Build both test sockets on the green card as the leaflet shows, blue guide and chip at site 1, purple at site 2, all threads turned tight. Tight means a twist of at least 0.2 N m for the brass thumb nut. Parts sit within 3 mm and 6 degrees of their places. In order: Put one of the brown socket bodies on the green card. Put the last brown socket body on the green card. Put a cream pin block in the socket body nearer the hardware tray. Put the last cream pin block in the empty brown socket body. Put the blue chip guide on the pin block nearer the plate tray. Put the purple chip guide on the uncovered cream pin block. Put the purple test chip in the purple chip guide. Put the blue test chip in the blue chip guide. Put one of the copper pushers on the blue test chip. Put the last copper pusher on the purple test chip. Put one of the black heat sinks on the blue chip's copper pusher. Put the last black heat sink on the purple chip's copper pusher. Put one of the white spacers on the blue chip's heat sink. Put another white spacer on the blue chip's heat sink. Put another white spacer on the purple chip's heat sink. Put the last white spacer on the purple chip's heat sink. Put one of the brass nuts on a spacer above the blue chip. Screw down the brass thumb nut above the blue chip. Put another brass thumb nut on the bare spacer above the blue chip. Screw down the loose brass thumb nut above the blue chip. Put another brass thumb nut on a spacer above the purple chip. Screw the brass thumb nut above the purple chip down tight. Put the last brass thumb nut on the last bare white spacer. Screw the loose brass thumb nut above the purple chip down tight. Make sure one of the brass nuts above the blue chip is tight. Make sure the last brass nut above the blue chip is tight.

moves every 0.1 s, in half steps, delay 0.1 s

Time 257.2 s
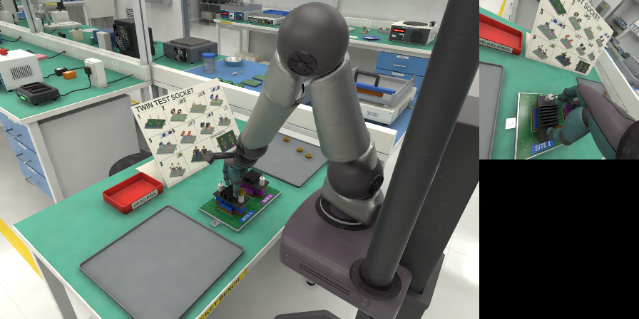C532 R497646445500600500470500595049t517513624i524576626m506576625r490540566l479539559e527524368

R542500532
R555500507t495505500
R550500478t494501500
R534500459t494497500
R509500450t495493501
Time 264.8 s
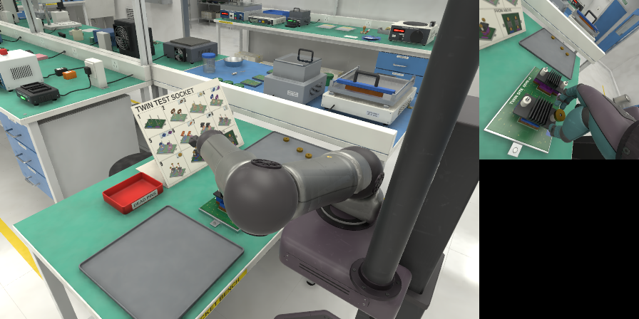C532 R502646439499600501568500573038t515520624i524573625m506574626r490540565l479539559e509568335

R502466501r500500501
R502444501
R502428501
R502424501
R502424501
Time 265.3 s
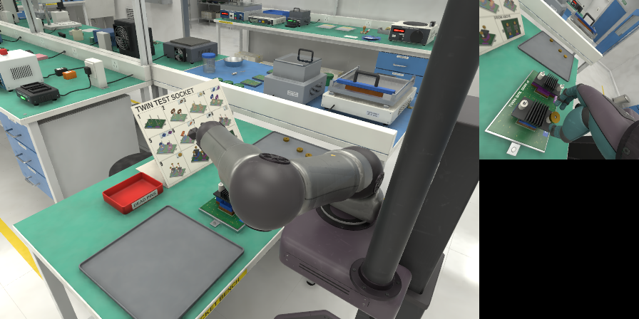C532 R502637439499600501568500573038t515521624i524573625m506573626r490540566l479539560e512564335

R502442501
R502464501
hold
hold
hold
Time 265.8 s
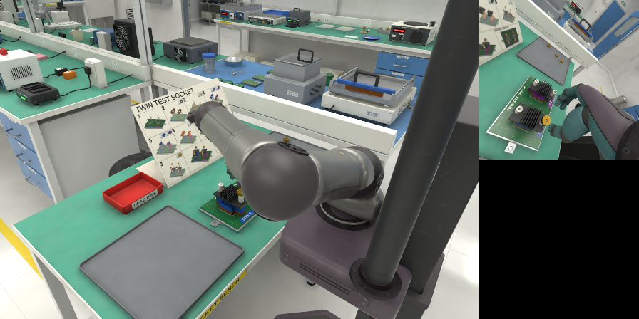C532 R502628439499600501568500573038t515521624i524573625m506573626r490540566l479539560e514561334

R505502504t500499500i500501500m500501500
R520506522t500498500m500502500
R537510545i500501500
R558514569498498499500
R569516586e451474567
R579520594500496500500e447470585
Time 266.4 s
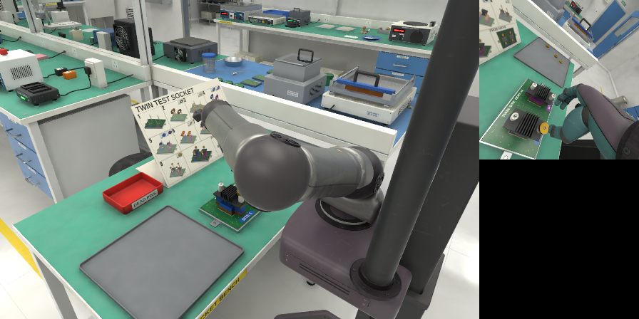C532 R508629447500600501568500574041t515519624i524574625m506575626r490540566l479539560e509557342

R582520599
R584520600
R584520600500498500500
R584522600500498500500
R584524600
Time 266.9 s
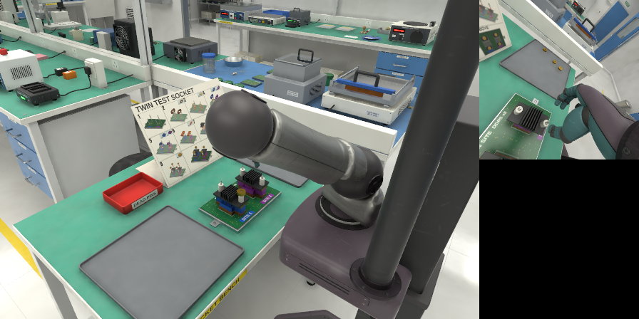C532 R522633465499600500566500575041t515519624i524574625m506575626r490540566l479539560e500551359

R584528600502496501500
R582530599
R582536597
R580538596503498499500
R580540596
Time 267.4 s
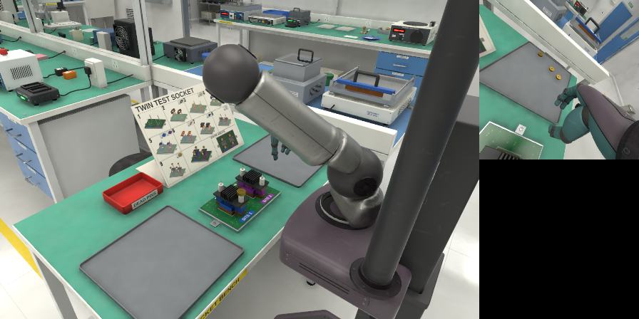C532 R538639485499600500565501576041t515519624i524574625m506575626r490540566l479539560e498542391

R580540596500496500500
R580542596
R579542596
R579542596502498501500
R577540595
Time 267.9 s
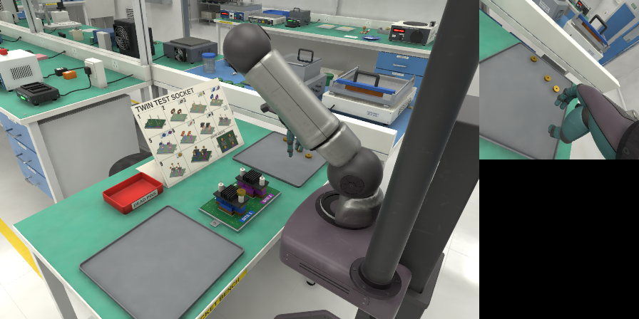C532 R555648505500600499563501577041t515519624i524574625m506575626r490540566l479539560e506539423

R576538591502498501500
R570536584500498500500
R558530569
R545524552500498500500
R529514532
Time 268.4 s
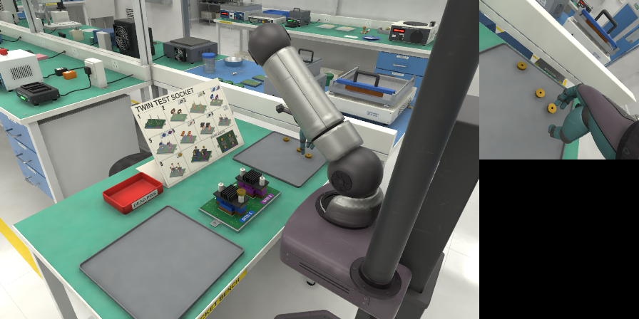C532 R569656523500600499562501578041t515519624i524574625m506575626r490540566l479539560e520543446

hold
hold
hold
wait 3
R501498498
hold
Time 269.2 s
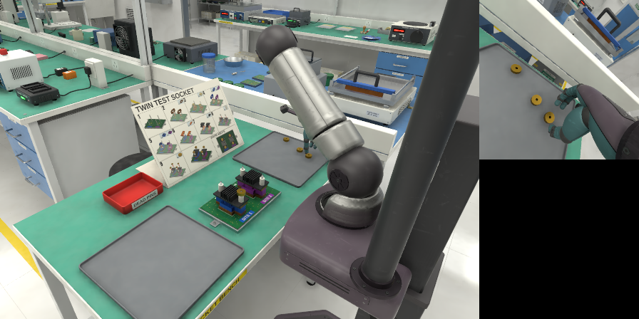C532 R573658527500600499562501578041t515519624i524574625m506575626r490540566l479539560e523545451

hold
R501512498
R501526498
R501536498503500499500
R501538498
R501532498
R501524498500500500500
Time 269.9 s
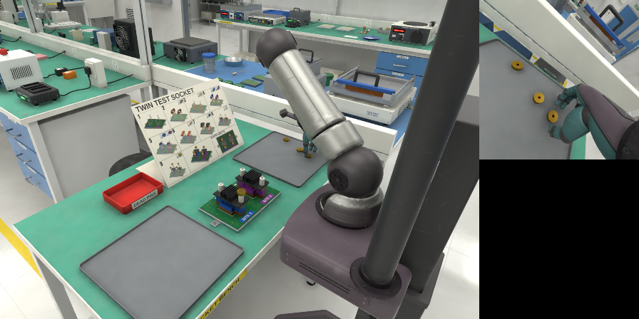C532 R573663527500600500562500578041t515519624i524574625m506575626r490540566l479539560e524547453

R501514498
hold
R501502498
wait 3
Rt500506500i500494500m500494500
Rt500513500i500488500m500488500
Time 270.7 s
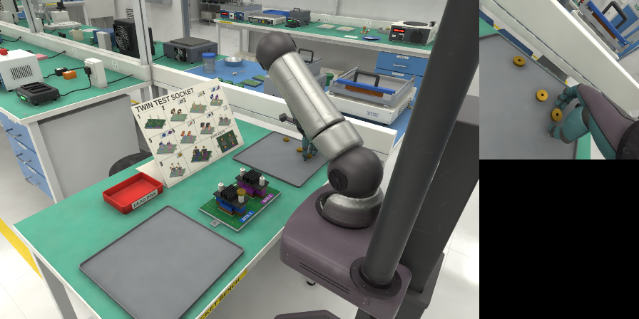C532 R573666527500600500562500579041t515519624i524574625m506575625r490540566l479539560e524549455

Ri500488500m500488500
Rt501508499i499497500m500497499
Rt502520493i498491497m499492496r500500497l500500498
Rt503525491i498489496m499490495
Rt503526490i498485495m499487495r500500497l501500497
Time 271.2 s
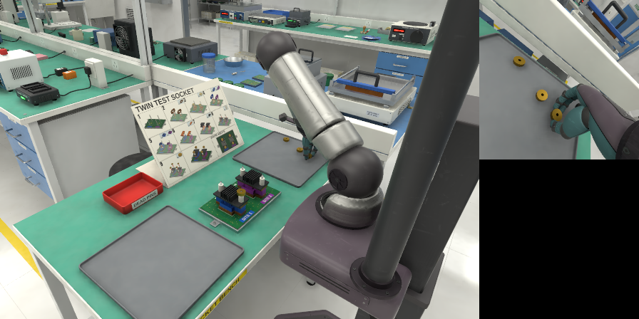C532 R572666527500600500562500579020t515530624i523565625m506565625r490540566l479539559e524549455

Rt503526490i498484495m500487495r500500497
Rm500487495l501501498
Rt502524491i498485495r500500497l500500498
Rt502523492i498487496m500489496l500500498
Rt502521492i498488496m500491496r500501497l500500498
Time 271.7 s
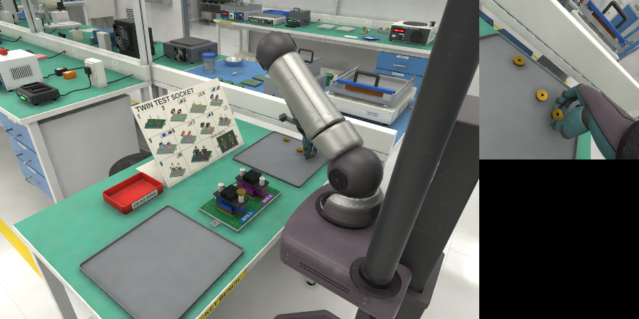C532 R573666527500600500562500578017t515531624i524564625m505563624r490540561l479540556e524549455

Rt501517495i498490497m501493498l500501498
R501488498t501513496i498492498m501494498r500501497l500501498
R501466498l500501498
R496440494500496500500t501513496r500501498l500501498
R488414487500488500500
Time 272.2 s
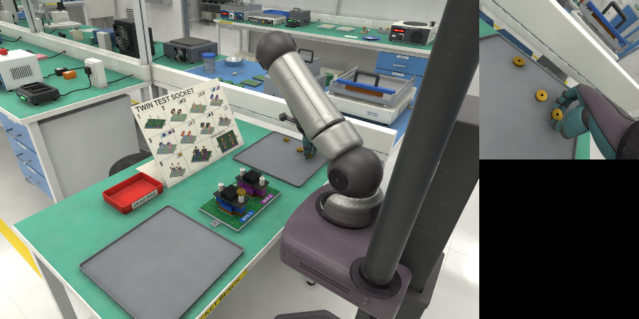C532 R573665527500600500562500578018t514530624i524564625m506564625r490541557l478541552e524548454

R468412470500478500500
R445424446500468500500t501515495i499491497r500502499
R422444426500462500500
R409456415500460500500
R404460411500460500500t502516495i498491497m499493497
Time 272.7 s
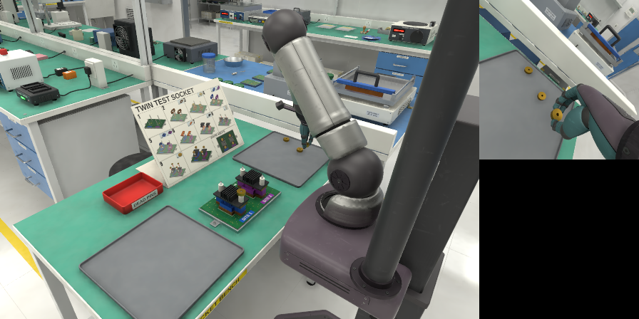C532 R563648518500600500547500588018t514530624i524564625m506563625r490543555l478542551e527531436

R404462411500460500500t502517495
R406462412500460500500m500492497
R405464413499460502500t503518495i499490497
R405464414499460502500
R405464414497458501500
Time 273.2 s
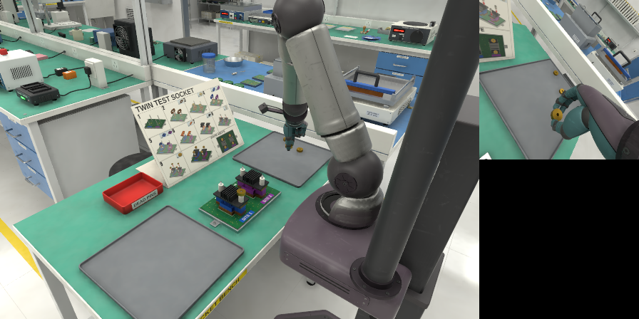C532 R545641502501600501523499597018t514530624i524564625m506563625r490543555l478542551e530522420

R406466412498458499500
R404472411498460499500t502516495i498491497m499493497
R403484408500460500500
R403496408499460502500
R403506408499460502500t502515496m500494498
